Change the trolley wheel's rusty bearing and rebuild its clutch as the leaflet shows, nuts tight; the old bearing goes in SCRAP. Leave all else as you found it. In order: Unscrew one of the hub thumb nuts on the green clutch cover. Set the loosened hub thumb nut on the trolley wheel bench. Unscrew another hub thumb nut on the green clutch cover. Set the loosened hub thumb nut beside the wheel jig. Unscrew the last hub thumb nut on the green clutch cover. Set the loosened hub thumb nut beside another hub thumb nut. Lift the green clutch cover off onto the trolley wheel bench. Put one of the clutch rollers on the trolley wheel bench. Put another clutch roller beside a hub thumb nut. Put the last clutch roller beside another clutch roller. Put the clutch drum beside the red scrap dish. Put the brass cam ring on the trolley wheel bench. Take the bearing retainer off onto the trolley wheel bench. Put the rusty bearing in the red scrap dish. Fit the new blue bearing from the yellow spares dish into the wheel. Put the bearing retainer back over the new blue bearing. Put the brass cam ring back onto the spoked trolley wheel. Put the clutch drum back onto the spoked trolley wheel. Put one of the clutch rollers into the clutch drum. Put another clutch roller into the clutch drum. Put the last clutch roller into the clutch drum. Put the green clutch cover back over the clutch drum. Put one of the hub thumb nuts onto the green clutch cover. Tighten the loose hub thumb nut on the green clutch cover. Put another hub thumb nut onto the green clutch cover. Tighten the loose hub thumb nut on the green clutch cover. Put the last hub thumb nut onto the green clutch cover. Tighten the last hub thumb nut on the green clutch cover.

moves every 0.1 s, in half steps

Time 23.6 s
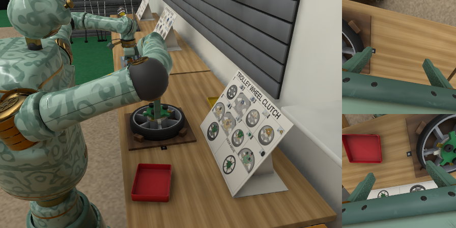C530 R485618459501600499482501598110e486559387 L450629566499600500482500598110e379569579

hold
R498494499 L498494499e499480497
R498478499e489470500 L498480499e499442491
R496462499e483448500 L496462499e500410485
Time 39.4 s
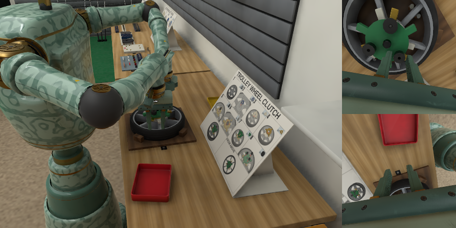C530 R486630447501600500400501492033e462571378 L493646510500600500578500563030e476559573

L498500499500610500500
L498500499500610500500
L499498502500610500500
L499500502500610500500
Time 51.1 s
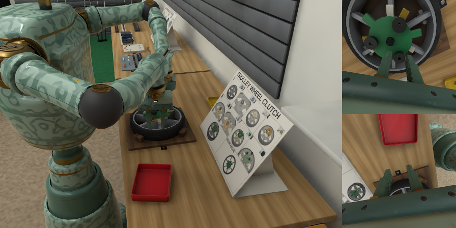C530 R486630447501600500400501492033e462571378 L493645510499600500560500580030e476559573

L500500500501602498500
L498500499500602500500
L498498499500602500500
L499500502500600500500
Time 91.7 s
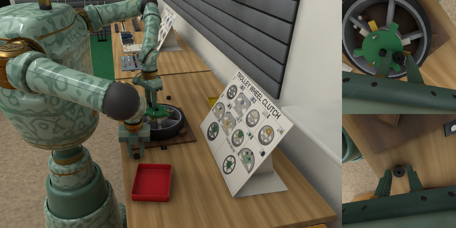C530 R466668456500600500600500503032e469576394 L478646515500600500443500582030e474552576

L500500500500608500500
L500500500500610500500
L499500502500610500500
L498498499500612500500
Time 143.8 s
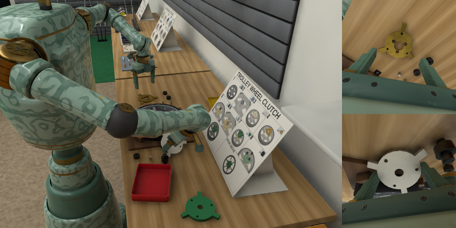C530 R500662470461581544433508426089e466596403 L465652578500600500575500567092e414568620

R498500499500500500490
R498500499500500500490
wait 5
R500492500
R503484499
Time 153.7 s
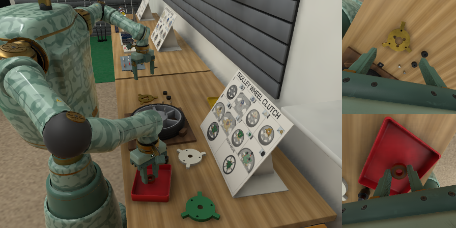C530 R482664420500600500425500434034e447578363 L465640578500600500575500567092e409566620

R500530500
R498520499
R498510499
hold
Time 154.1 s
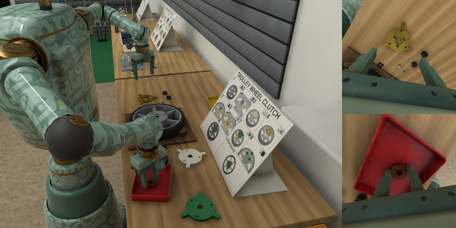C530 R482668420500600500425500434034e447581364 L465640578500600500575500567092e409566620

hold
hold
R500502500
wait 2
R500504500500500500510
R500504500500500500508
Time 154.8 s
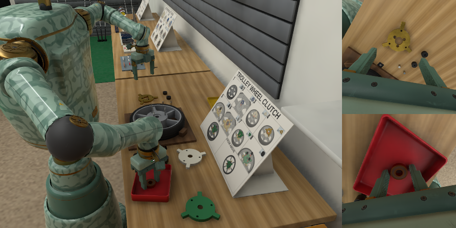C530 R482668420500600500425500434044e447582364 L465640578500600500575500567092e409566620

hold
hold
R497498501
hold
hold
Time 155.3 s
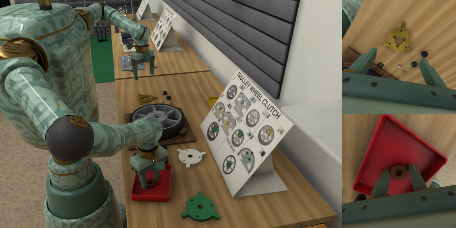C530 R481668420500600500425500434042e447582364 L465640578500600500575500567092e409566620

hold
R500472500
R502442501
R502420501
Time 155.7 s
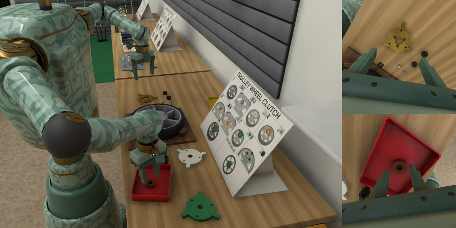C530 R482660420500600500425501434042e447579363 L465640578500600500575500567092e409566620

R500412500e496450488
R500412500e497448490
R500416500
R500434500
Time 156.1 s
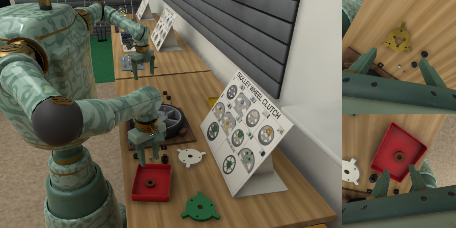C530 R481642420501600500425501434042e445569360 L465640578500600500575500567092e409566620

R500456500
R500478500
R500492500
hold
hold
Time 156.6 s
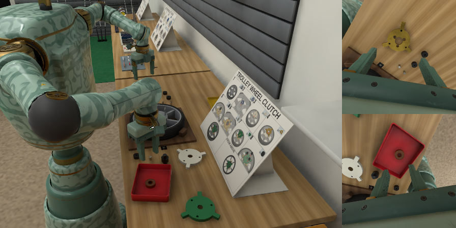C530 R481638420500600500425500434042e445566360 L465640578500600500575500567092e409566620

B500500497
B500500487
B501500473
B501501459
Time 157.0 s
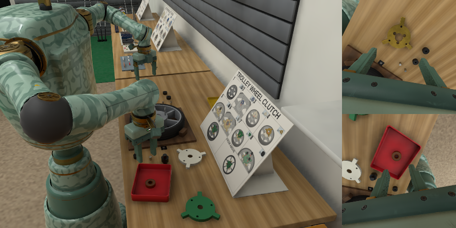C530 R480638418500600500423500436042e440566358 L467640576500600500576500565092e415566619

B501501446
B502501437
B502501431
B502501427
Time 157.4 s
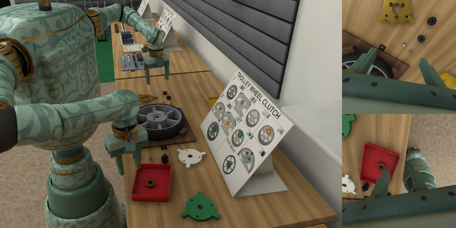C530 R466638402500600500412500452042e417566351 L485640559500600500587500549092e440566613

B502501426
B501501428
B501500435
B502500443
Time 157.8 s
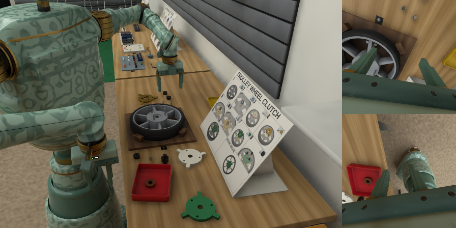C530 R448638387500600500404500472042e390566348 L499640538500600500596500529092e467566599

B501501455
B501501468
B501500482
hold
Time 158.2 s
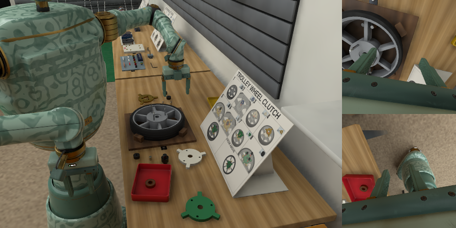C530 R439638382500600500402500481042e376566348 L505640526500600500598500519092e479566591

hold
hold
hold
L523504513500500500497
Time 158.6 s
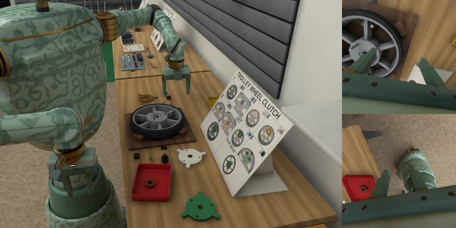C530 R439638382500600500402500482042e376566348 L505640526500600500598500519092e479566591

L550510531500500500487
L576518547
L594522557500500500491
L600522561
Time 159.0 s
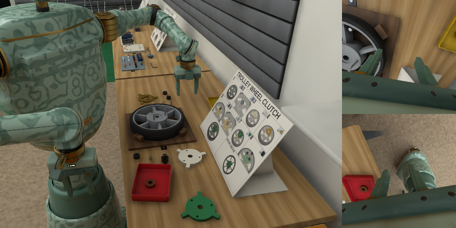C530 R439638382500600500402500482042e376566348 L520643535499600500598501519070e480566590

L604522563501500498490
L604522563
L604522563501500498491
L604524563
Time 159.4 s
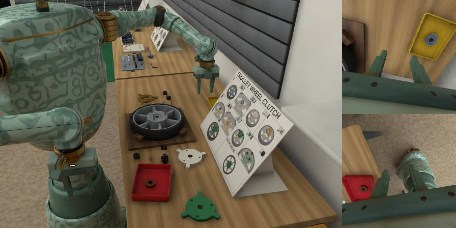C530 R439638382500600500402500482042e376566348 L542648548499600500598501519051e486567585

L599530559501500498496
L579546546e549514446
L554558532
L531552519
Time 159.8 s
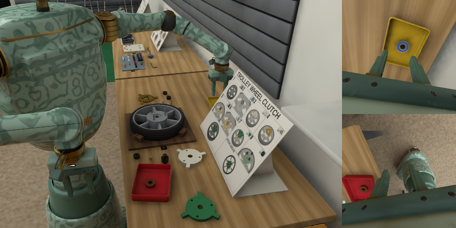C530 R439638382500600500402500482042e376566348 L559658558499600500598501519047e497571573

L510540506
L502522501
hold
hold
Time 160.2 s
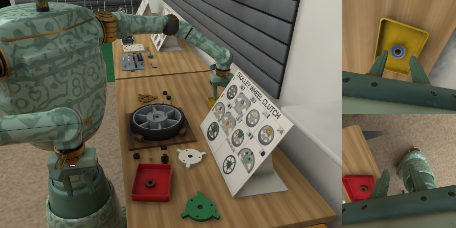C530 R439638382500600500402500482042e376566348 L561663559499600500598501519047e498573570

hold
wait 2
L498500499
L499500497
hold
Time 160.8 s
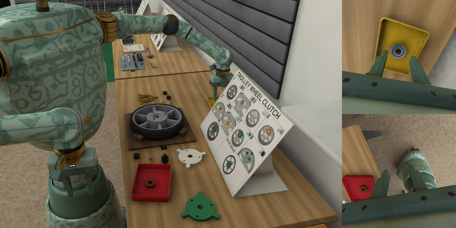C530 R439638382500600500402500482042e376566348 L561663559500600500598500519047e498573571

hold
hold
L497512503
L493524506
L494528504498500499500
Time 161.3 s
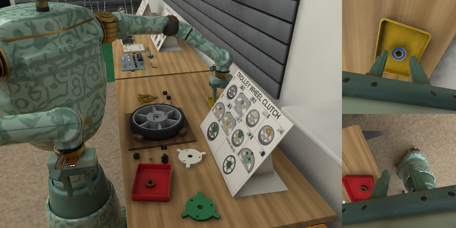C530 R439638382500600500402500482042e376566348 L560666560500600500598500519047e499574570

L497524501
L498512499
hold
L499498502
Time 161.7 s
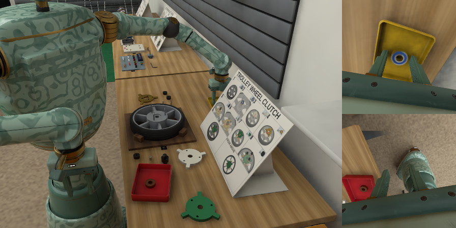C530 R439638382500600500402500482042e376566348 L560669560500600500598500519047e499576569

hold
L500500500500500500460
L500500500500500500460
L500500500500500500460
L500498500500500500490
L500498500500500500490
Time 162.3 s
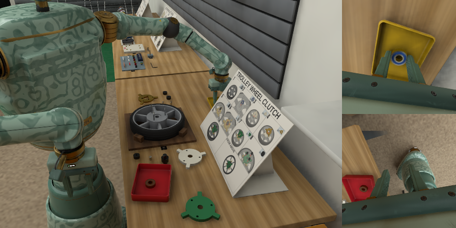C530 R439638382500600500402500482042e376566348 L560669560500600500598500519034e499576569

L500498500500500500490
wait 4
L497478501
L496454500
L488426493501510498500
